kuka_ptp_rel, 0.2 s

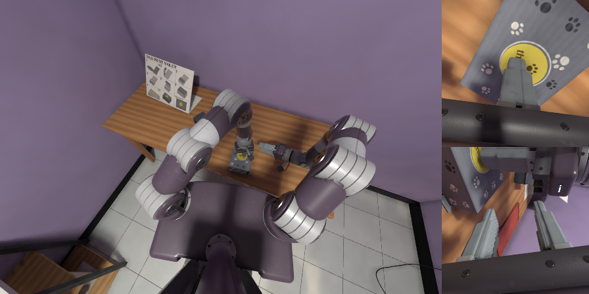R joints 31 48 42 90 -96 -69 77, 419 -161 879, 39 85 -35, -7 41 91, 47. L joints -35 56 12 95 23 13 28, 401 -72 807, 3 -13 -99, -26 96 -13, 0. Torso joints 736. Base. Camera 8 7 1593, 47 7 -88, 15 -99 0

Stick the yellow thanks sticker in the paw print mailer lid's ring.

L: PTP_REL {A1 -1.06, A2 1.34, A3 -1.60, A4 -1.52, A5 -2.93, A6 1.53, A7 4.05}
